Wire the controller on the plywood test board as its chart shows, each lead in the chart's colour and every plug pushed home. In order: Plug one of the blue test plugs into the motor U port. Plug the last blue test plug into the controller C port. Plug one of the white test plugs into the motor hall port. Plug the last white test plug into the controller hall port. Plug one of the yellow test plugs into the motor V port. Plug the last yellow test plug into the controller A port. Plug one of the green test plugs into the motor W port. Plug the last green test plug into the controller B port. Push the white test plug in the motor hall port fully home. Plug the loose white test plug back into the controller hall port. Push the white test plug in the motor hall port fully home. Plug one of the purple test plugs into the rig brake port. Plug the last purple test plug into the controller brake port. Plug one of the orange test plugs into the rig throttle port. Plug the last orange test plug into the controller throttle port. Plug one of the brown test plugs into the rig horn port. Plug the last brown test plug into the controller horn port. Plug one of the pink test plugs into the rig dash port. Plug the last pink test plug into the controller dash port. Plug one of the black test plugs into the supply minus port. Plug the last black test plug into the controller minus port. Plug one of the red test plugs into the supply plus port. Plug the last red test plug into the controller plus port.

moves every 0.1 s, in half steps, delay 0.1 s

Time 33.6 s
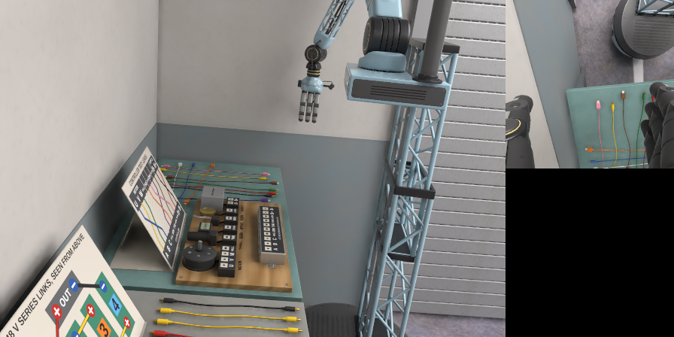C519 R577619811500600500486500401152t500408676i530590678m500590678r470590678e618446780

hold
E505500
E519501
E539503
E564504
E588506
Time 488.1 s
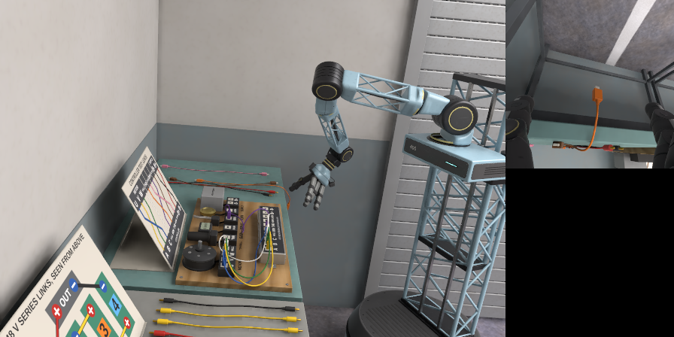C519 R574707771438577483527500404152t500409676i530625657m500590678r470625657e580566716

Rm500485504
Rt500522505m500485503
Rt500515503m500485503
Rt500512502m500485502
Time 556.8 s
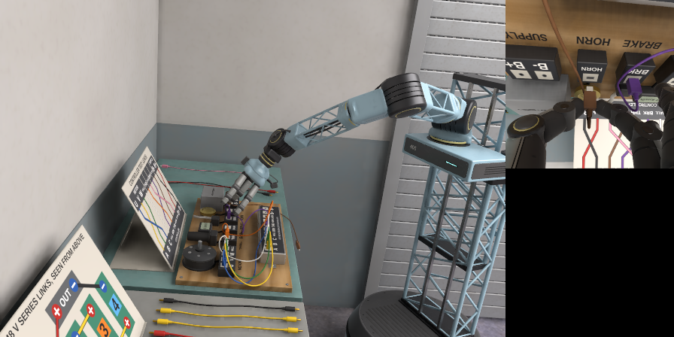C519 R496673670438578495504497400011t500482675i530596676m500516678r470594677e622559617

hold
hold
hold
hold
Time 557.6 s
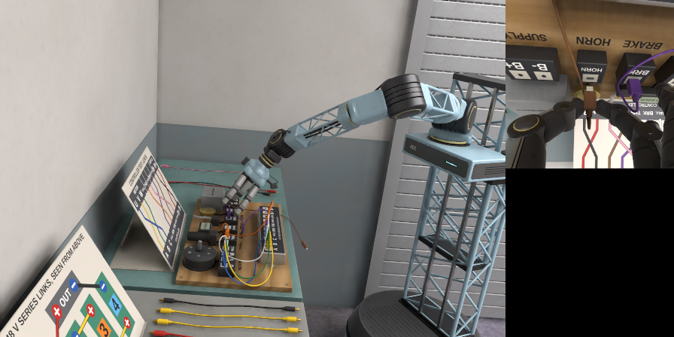C519 R496673670438578495504497400011t500482675i530596676m500516678r470594677e622559617

hold
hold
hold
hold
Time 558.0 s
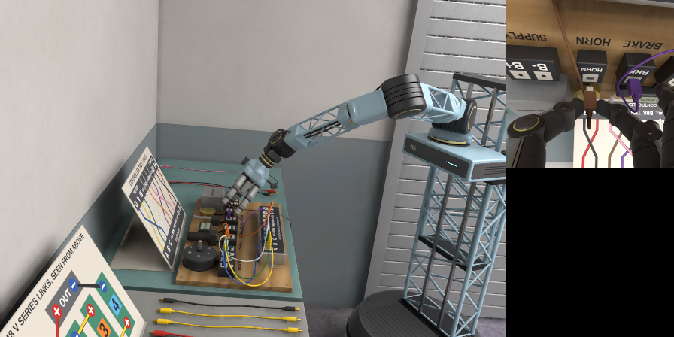C519 R496673670438578495504497400011t500482675i530596676m500516678r470594677e622559617

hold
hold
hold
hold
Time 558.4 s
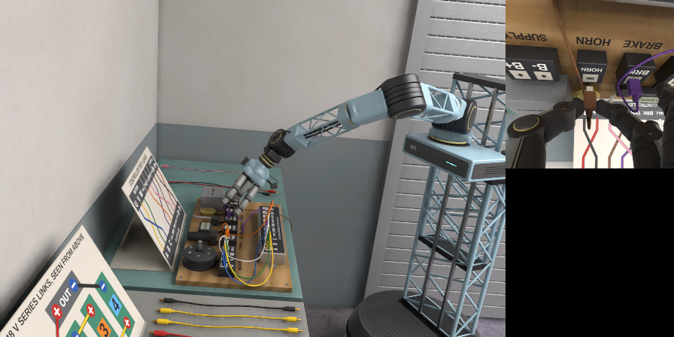C519 R496673670438578495504497400011t500482675i530596676m500516678r470594677e622559617

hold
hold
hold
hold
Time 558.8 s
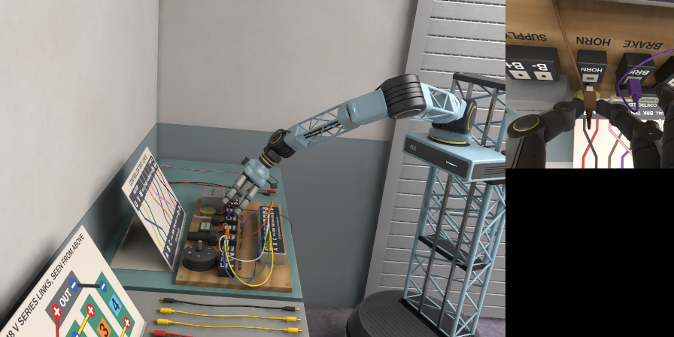C519 R496673670438578495504497400011t500482675i530596676m500516678r470594677e622559617

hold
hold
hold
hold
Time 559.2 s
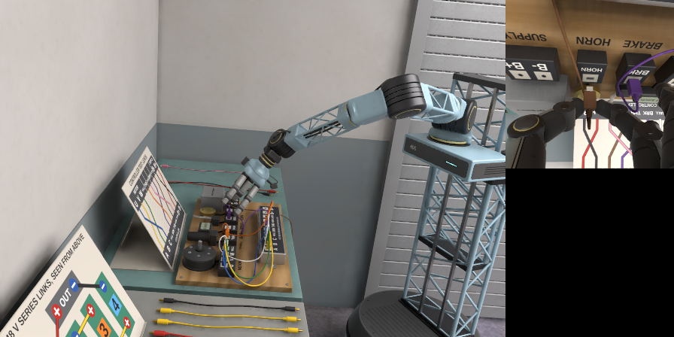C519 R496673670438578495504497400011t500482675i530596676m500516678r470594677e622559617

R502504501498496499500
R504510501495494497500
R503514503
R502514501498498499500
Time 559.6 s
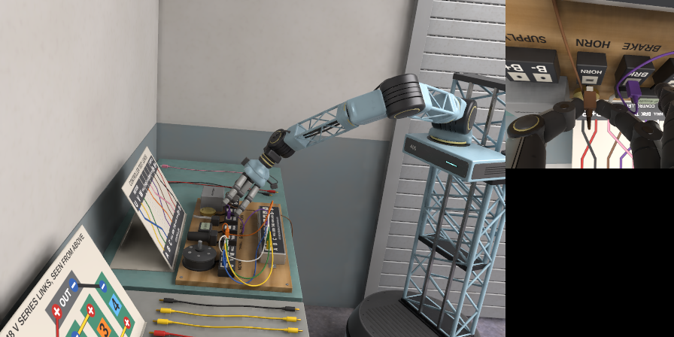C519 R497674670439579493506496400011t500482675i530596676m500516678r470594677e621560618

R502512499
R500510500
R500508500
R500508500
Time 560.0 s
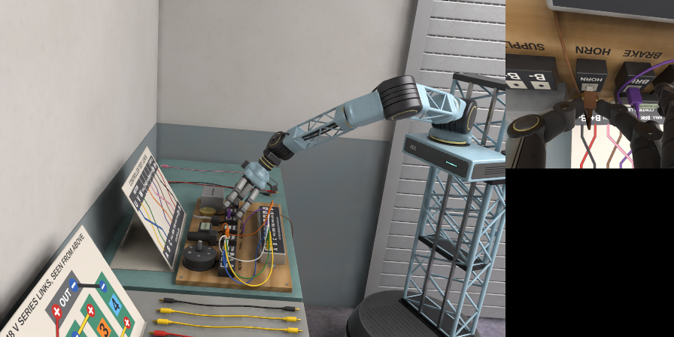C519 R497677670439579491507494400011t500482675i530596676m500516678r470594677e620561619

hold
hold
hold
R500510500
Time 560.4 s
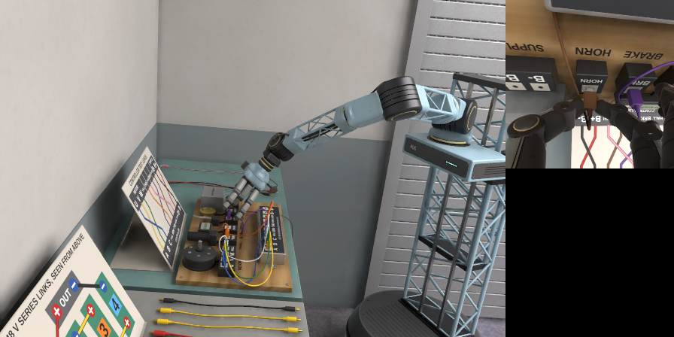C519 R497678670439579491507494400011t500482675i530596676m500516678r470594677e620562619

R500516500
R500520500
R502522501
R502524501
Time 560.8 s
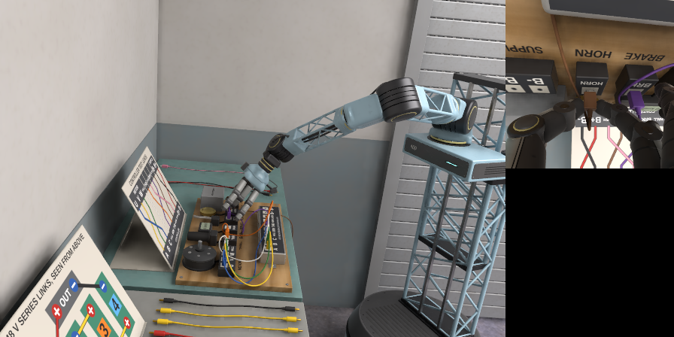C519 R497679670439579491507494400011t500482675i530596676m500516678r470594677e619563619

R500518500
R500520500
hold
hold
R502508501
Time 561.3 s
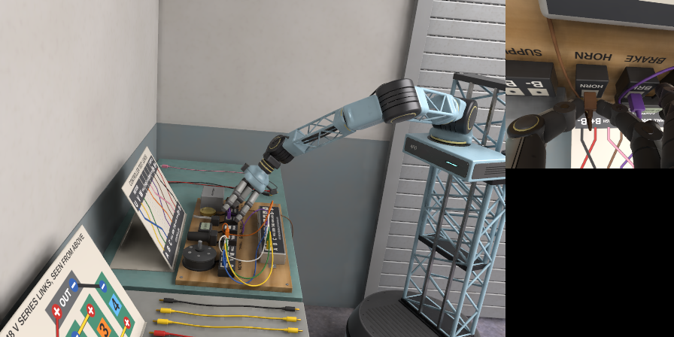C519 R497680670439578491507494400011t500482675i530596676m500516677r470594677e619564619

R502500501
R501496502
R501492502
Re505502495
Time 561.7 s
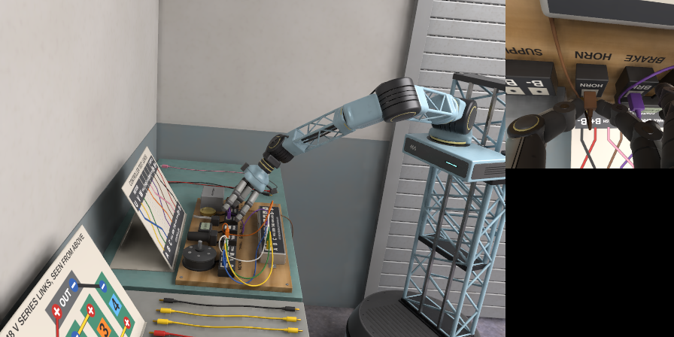C519 R497680670439579491507494400011t500482675i530596676m500516678r470594677e619563619

hold
hold
R500496500
R502498499t500515494i500507496m500475488r500508496
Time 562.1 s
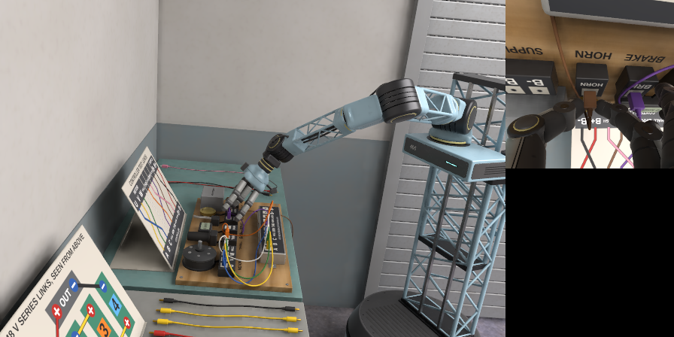C519 R497679670439579491507494400011t500482675i530596676m500516678r470594677e619563619

Rt500502498i500520488m500493496r500517491
R502500501t500493501i500521487m500507500r500527482
Rt500492501i500518488m500509501
R502498501t500492501i500513490m500509501r500514489
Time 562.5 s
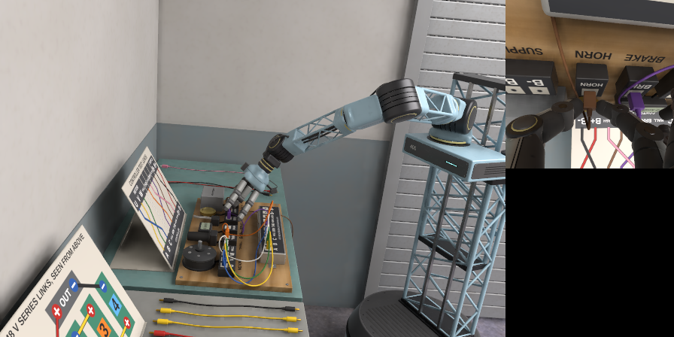C519 R497679670439579491507494400017t500478675i530615665m500519677r470614665e619563618

R504494501t500495500m500505500r500507494
R508488500t500498500m500501500
R519476501
R530462505i500502498
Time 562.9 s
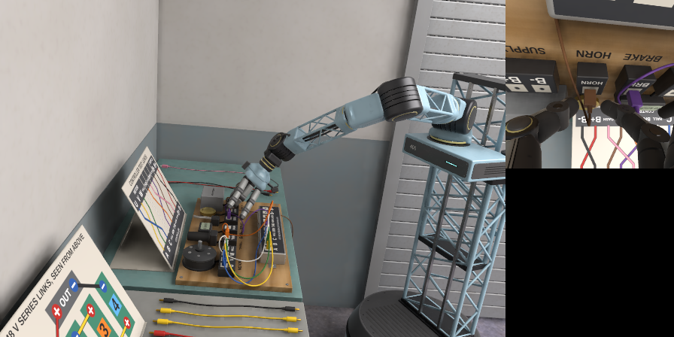C519 R499677670439579491507494400029t500473676i530623659m500525678r470624657e620562618

R541440508
R550420510e543430489
R557402512502498499500i500503497e552416493
R566400516503494497500i500503497e554406500
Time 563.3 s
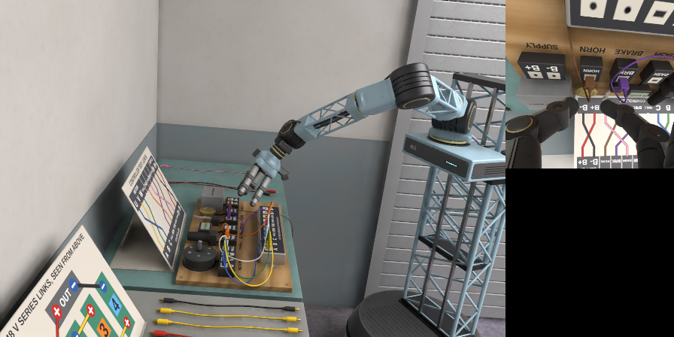C519 R508663672439579491507495400029t500473676i530622659m500525678r470625657e627551616

R586428527504488493500e547418504
R605464539505482488500e533440508
R616492542507476486500e522460507
R619504545508474483500e513470509
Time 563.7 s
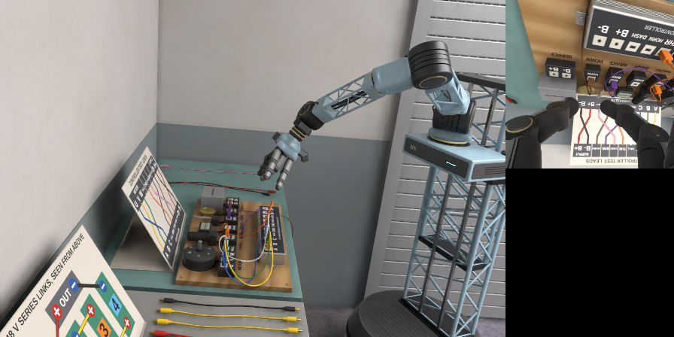C519 R528650678444582488518497402029t500473676i530622659m500525678r470625656e637535616

R620510547508472483500e505476511
R619512545508472483500e503480512
R619512545508474481500e501482510
R617518544508474483500e494490510
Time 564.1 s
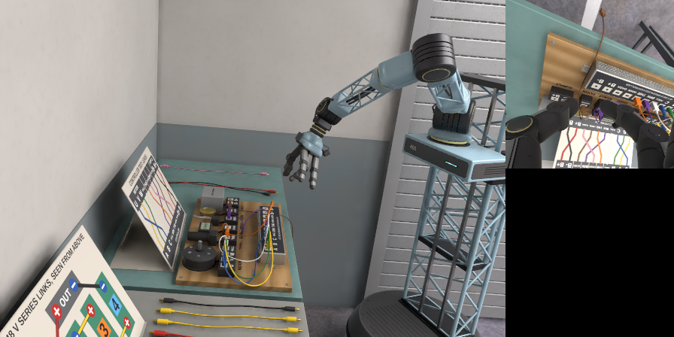C519 R554652687456588483537500407029t500473676i530622659m500525678r470625656e639529618

R599550538504478491500e469522508
R572586529498484501500e441564505
R539612517494492508500e424600503
R514622507491498515500e421620506
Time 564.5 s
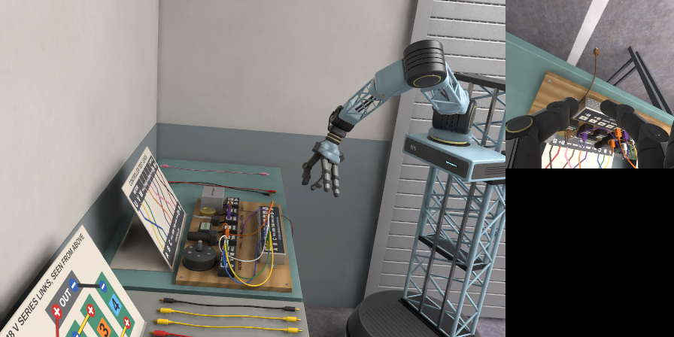C519 R573665694462590478550500413029t500473676i530622659m500525678r470625656e634534619

R505624503490500517500e424630511
R503622503488500518500e430636516
R503610503490500517500e443630521
R503596503491500515500e457614519
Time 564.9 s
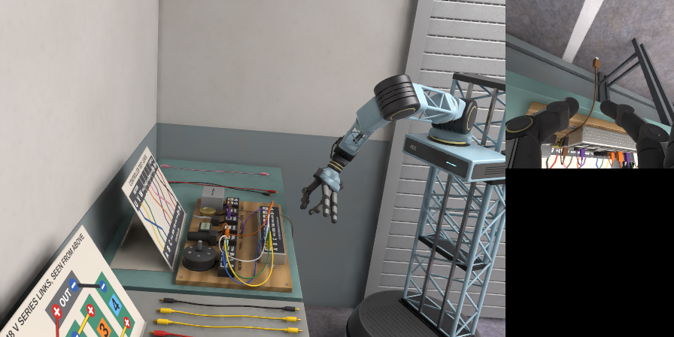C519 R574691694451583472550500414029t500473676i530622659m500525678r470625656e618561620

R502576501493500512500e470592518
R502558501494500510500e476566519
R500534500e488540511
R500512500499498502500e495514503
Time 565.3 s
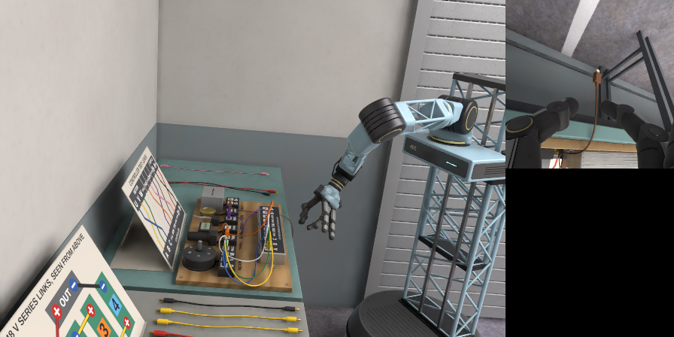C519 R574706694445577468550500413029t500473676i530622659m500525678r470625656e611581624

Re497500503
hold
hold
hold
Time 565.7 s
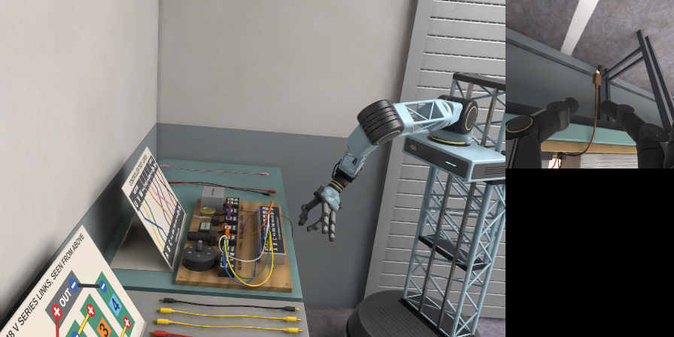C519 R574706694445577467551500414029t500473676i530622659m500525678r470625656e610583625

R490510494499492498500m500501500
R480522489500482494500
R473532482502472491500
R470536481502468491500
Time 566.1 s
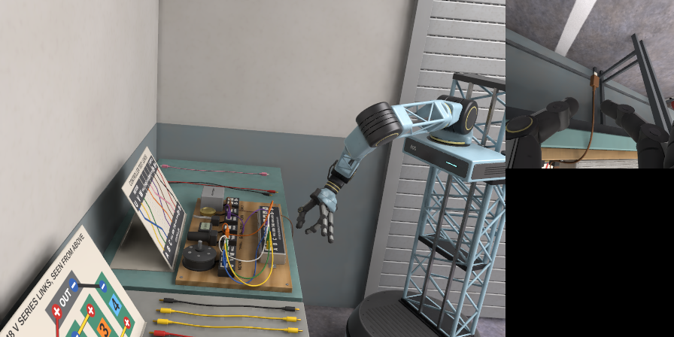C519 R571710692450578463558499419029t500473676i530622659m500526678r470625656e609585626

R468536479502468491500e496544507
R468538479502468491500
R469542475502470491500
R468546473502474491500
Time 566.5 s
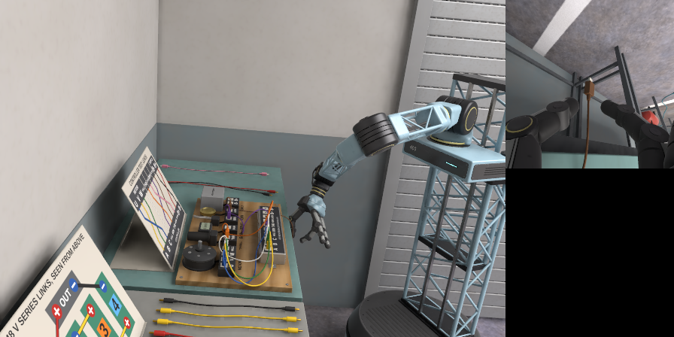C519 R566717688463581454574496433030t500473676i530622659m500526678r470625656e608593627

R476544473501484496500
R486536477
R495520487
hold
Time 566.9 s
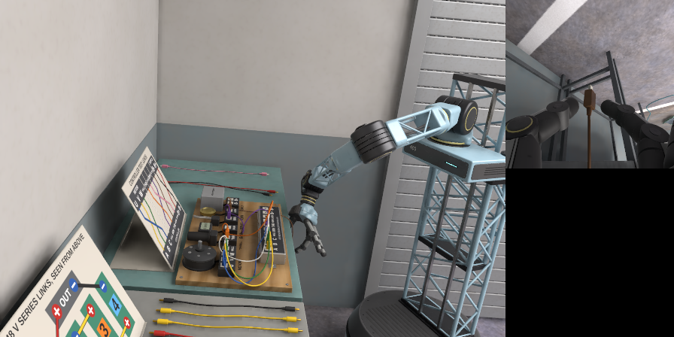C519 R561727682473583451582493443030t500473676i530622659m500526678r470625656e608600628

hold
hold
R500498500t500502500i500503498m500498500
R502496501t500505500m500495500
Rm500495500
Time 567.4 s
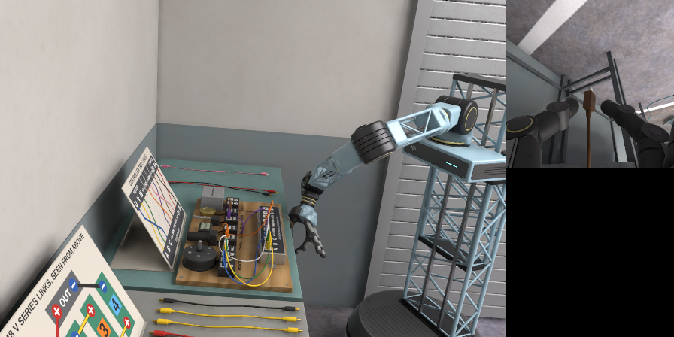C519 R561727682472583451582494443029t500473676i530623659m500526678r470625656e608600628

Rt500505500m500495500
Rt500505500m500495500
Rt500505500m500495500
Rt500505500m500495500
